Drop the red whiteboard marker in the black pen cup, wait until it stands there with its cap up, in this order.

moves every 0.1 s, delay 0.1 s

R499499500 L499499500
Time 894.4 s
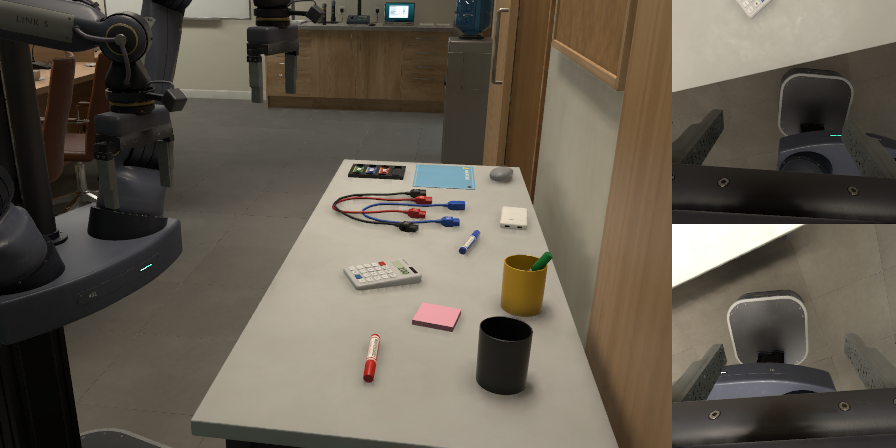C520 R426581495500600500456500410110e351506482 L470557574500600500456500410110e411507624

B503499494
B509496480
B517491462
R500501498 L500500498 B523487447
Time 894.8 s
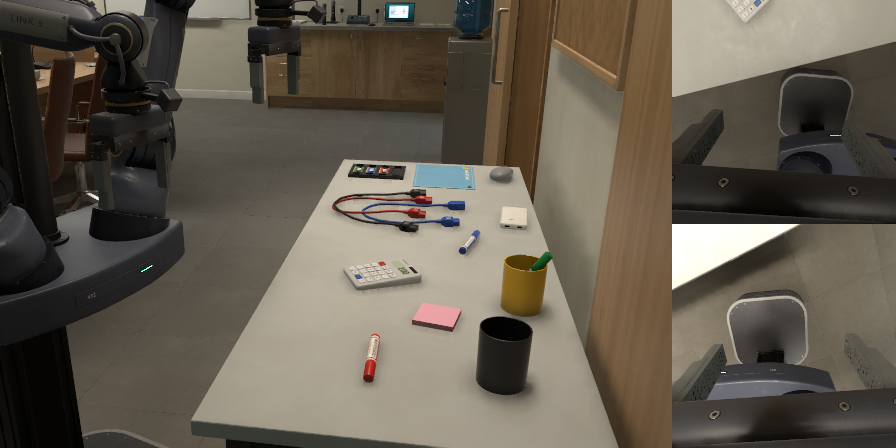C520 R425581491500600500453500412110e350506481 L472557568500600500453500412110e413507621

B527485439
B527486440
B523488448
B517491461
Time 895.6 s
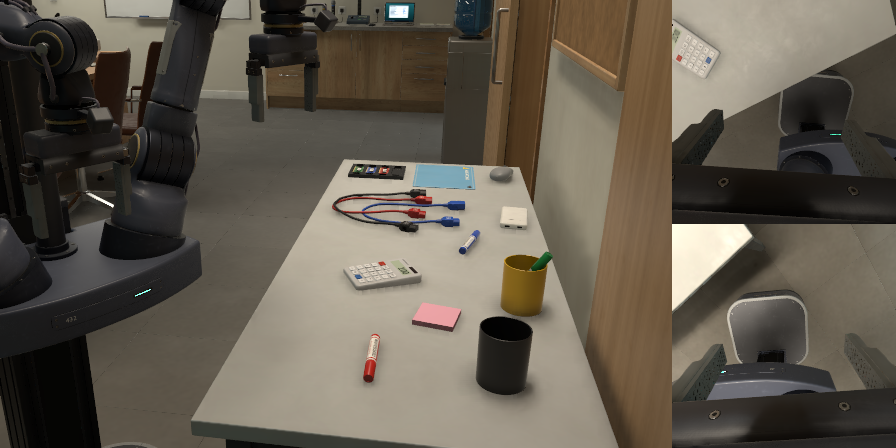C520 R416581464500600500435500424110e340506471 L479557529500600500435500424110e434507593

hold
hold
hold
hold
L506509494500502500489
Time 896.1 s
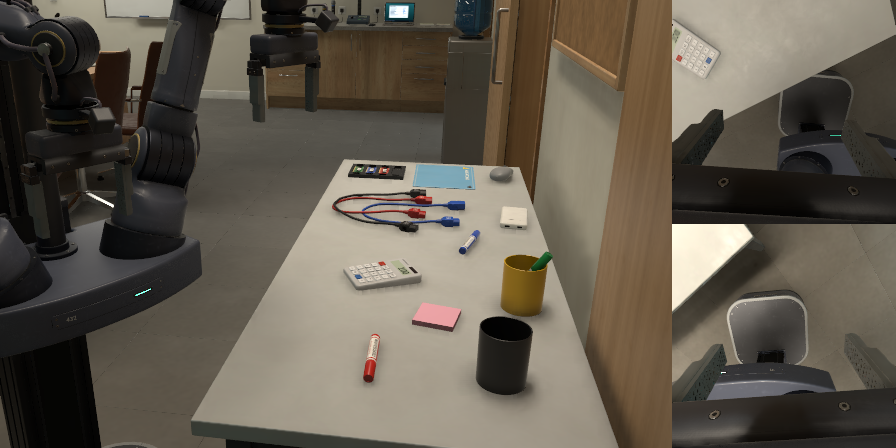C520 R417581464500600500435500424110e341506471 L479557529500600500435500424110e434507592

L514519487500504500479
L522530480502510501500
L526537476502516502468
L529543474503520502500
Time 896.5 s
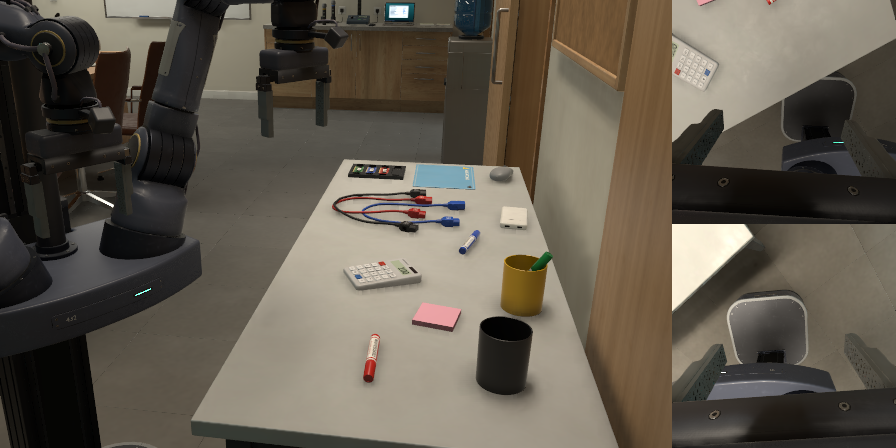C520 R417581464500600500435500424110e341506471 L485564524499600501429500429109e439507586

L530547473503522502472
L531550472503524502500
L531550473503524501490
L529550475503523501500
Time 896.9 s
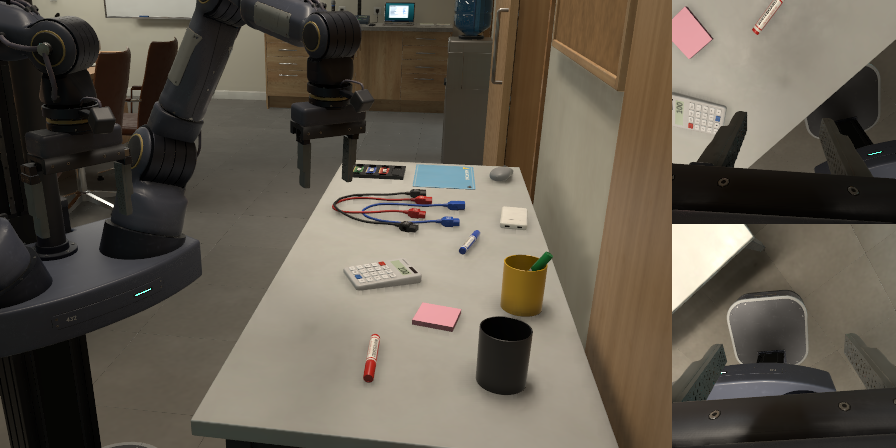C520 R417581464500600500435500424110e340506471 L498584512496600507411500455066e452511569

L527553476503523500494
L526556478503524500500
L524556480504524500500
L519554484503520499500
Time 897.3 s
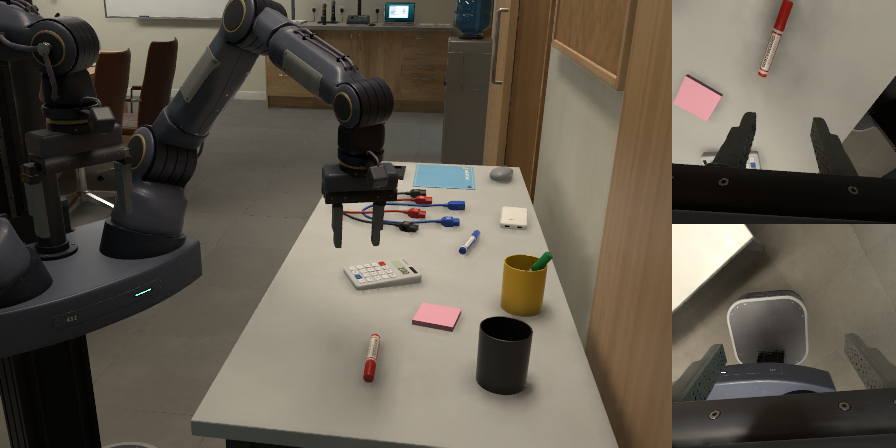C520 R417581464500600500435500424110e340506471 L510607502498599513401499487050e466523553

L513550489502516499500
L507541494501510499500
L503530497
L501516499
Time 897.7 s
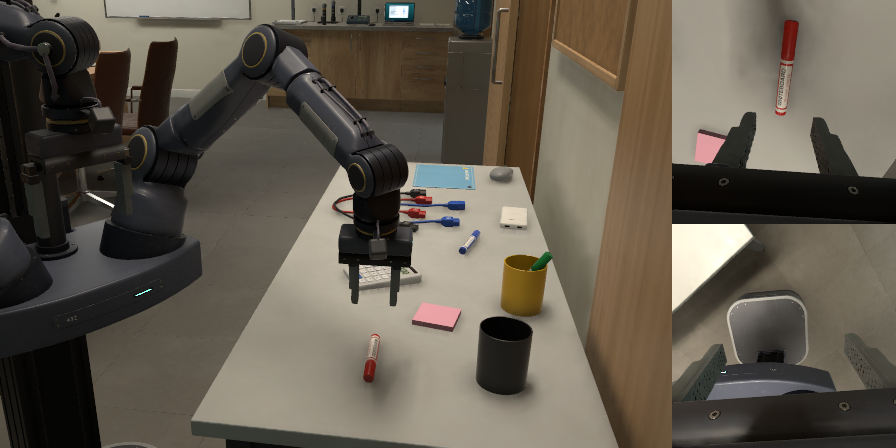C520 R417581464500600500435500424110e340506471 L517628497501598517401499511050e473535543

hold
hold
L499499501
L499500500500500500497
L498504494500501500500
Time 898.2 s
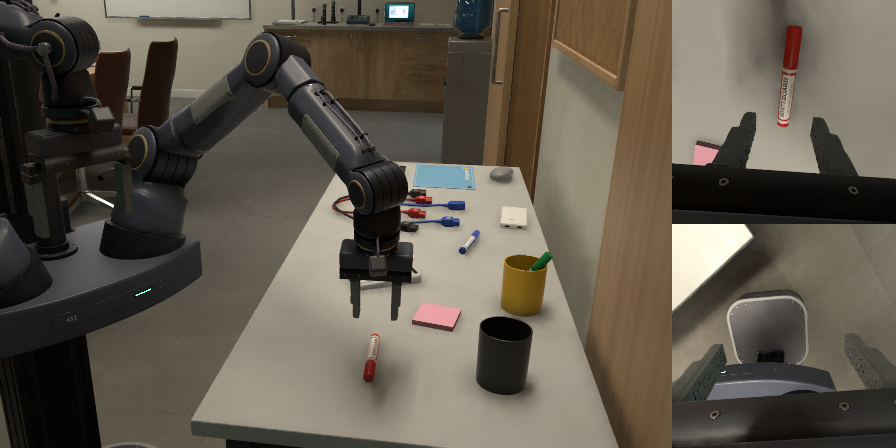C520 R417581464500600500435500424110e340506471 L517632497502599517401500511050e474537542

L497509486
L495517480
L494524479500501500491
L495528482
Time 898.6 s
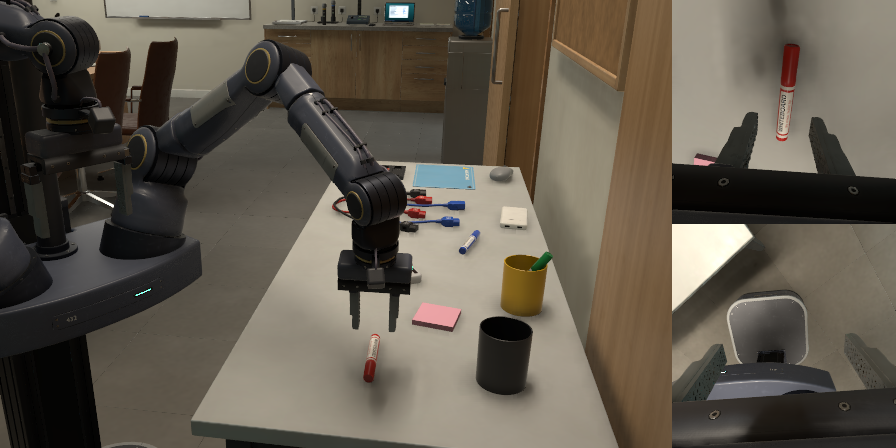C520 R417581464500600500435500424110e340506471 L516635493502598517401500512047e475541538

L496530485500501499497
L498526492
L498520496499500500500
L499510500
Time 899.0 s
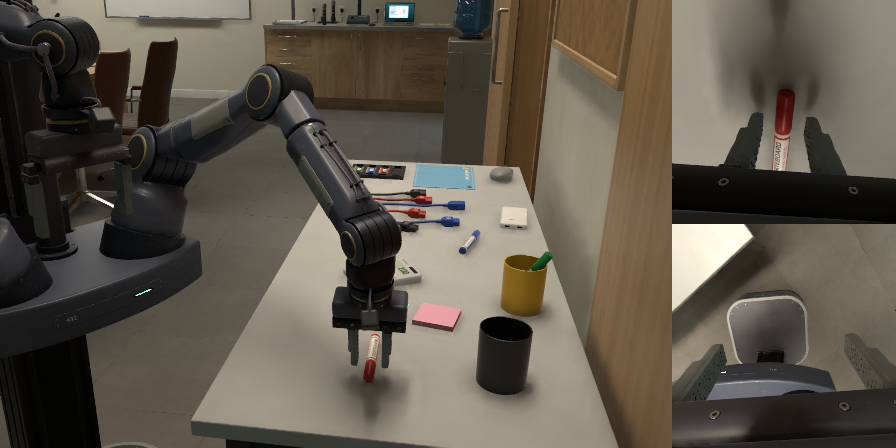C520 R417581464500600500435500424110e340506471 L515649485503598518401500513037e476550530

L499503500
hold
L500499500500500500462
hold
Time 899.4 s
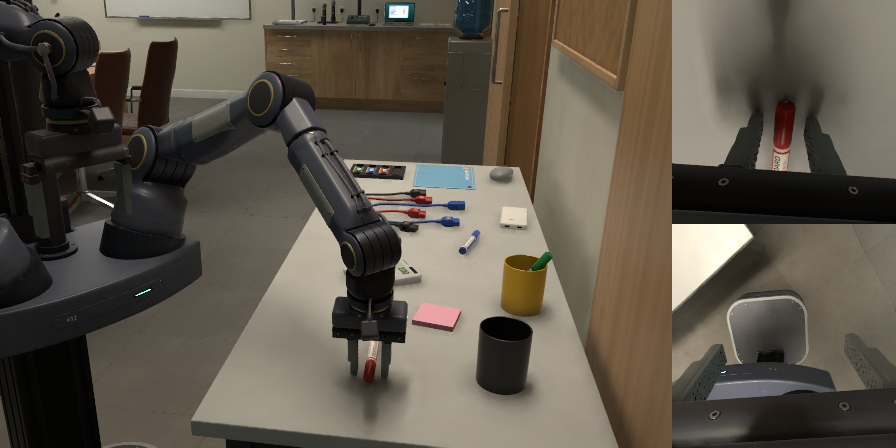C520 R417581464500600500435500424110e340506471 L515652485502599517401500513037e477552530

L499499501
hold
hold
hold
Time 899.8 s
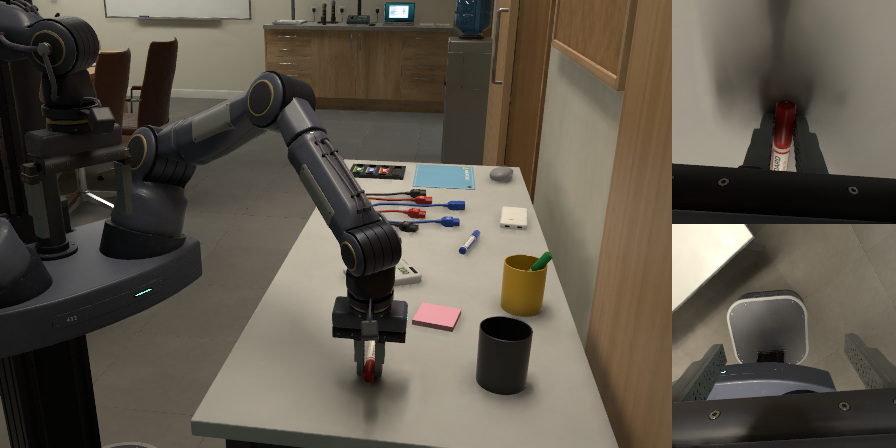C520 R417581464500600500435500424110e340506471 L515652485502599517401500513017e477552530

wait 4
L499498501
hold
hold
hold
L500487500
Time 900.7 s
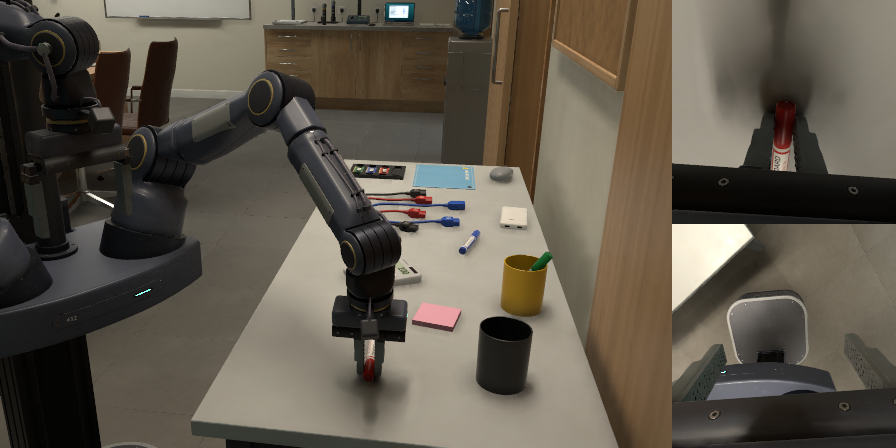C520 R417581464500600500435500424110e340506471 L515651485502599517401500513017e477551530

L502474500499499499500
L505463498493496500500
L508459497487493501500
L513460496481491502500
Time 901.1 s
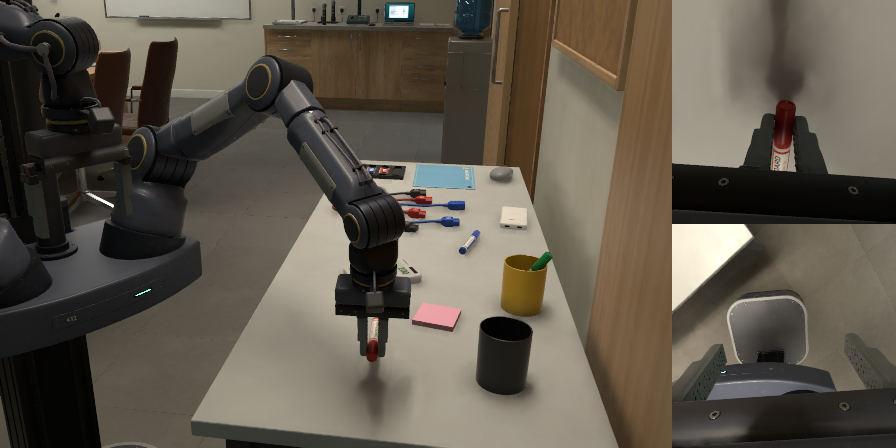C520 R417581464500600500435500424110e340506471 L516640484502599511400501509017e476546534

L517462494477491501500
L521465493475491501500
L523467492474491500500
L527467493474491499500
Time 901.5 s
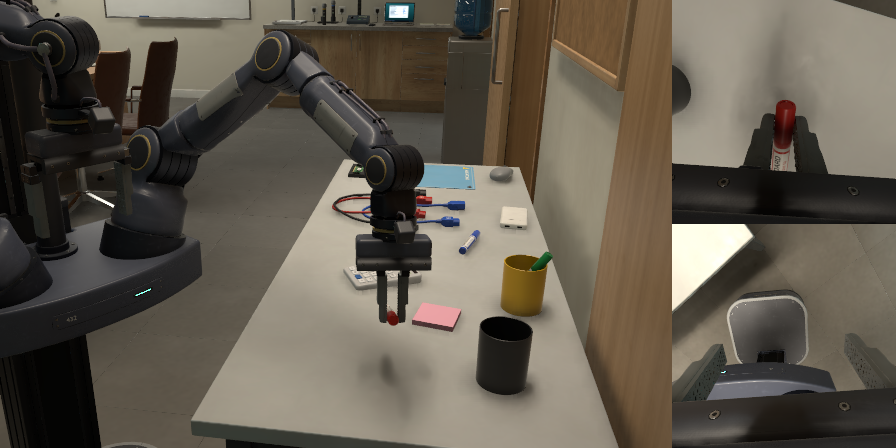C520 R417581464500600500435500424110e340506471 L524625481501598478400500496017e478537549

L530469493474491497500
L532471492474491497500
L534473492474491496500
L536474493475491495500
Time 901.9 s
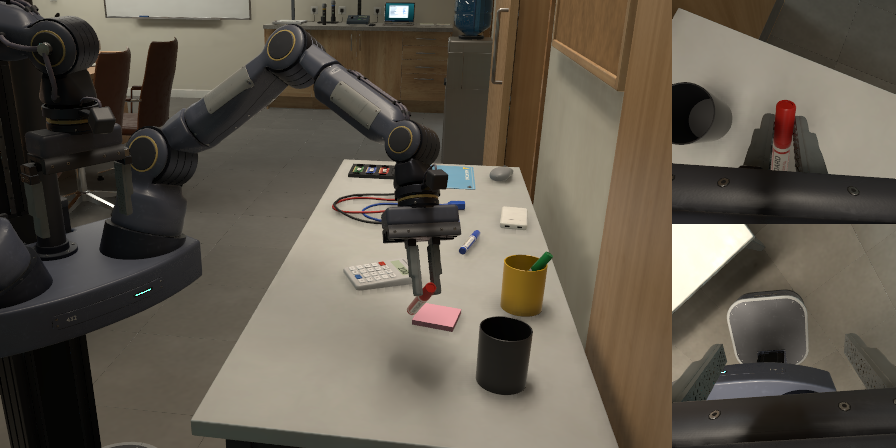C520 R417581464500600500435500424110e340506471 L537612478510583445402500483017e481536563

L537476494475491494500
L538479494475491493500
L539481494475491493500
L537484495477491493500
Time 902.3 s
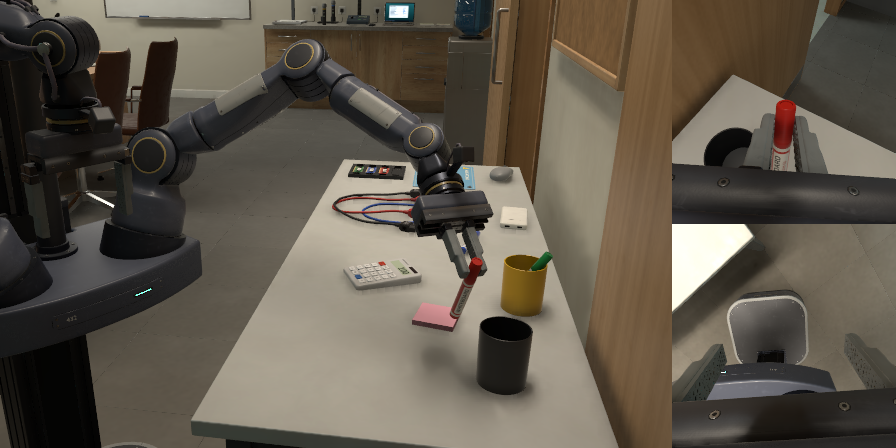C520 R417581464500600500435500424110e340506471 L553603475525557421405500470017e486544575

L535488497480492493500
L532493498486495494500
L527498498492497496500
L515500498
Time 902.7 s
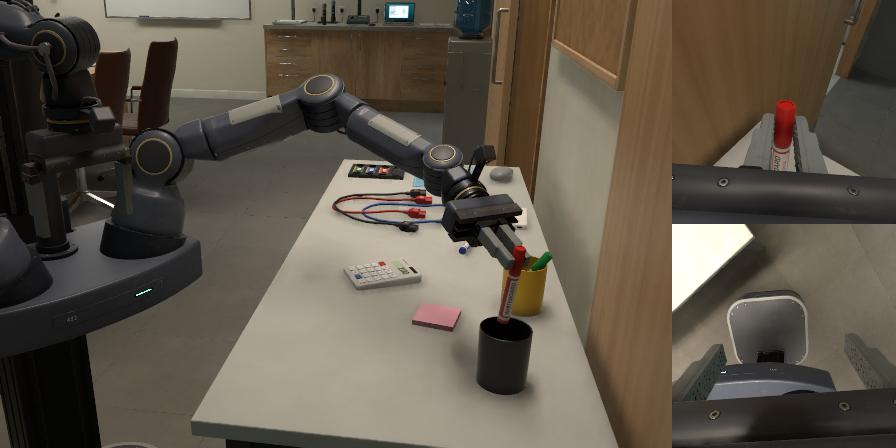C520 R417581464500600500435500424110e340506471 L568599474537533413408500461017e493560581

L503499499
hold
hold
hold
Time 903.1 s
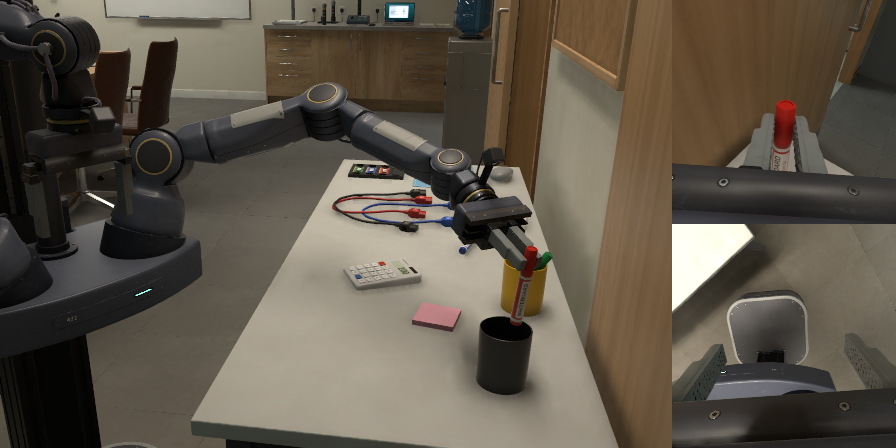C520 R417581464500600500435500424110e340506471 L571599474538532413408500460017e495564580

hold
hold
L498499499
hold
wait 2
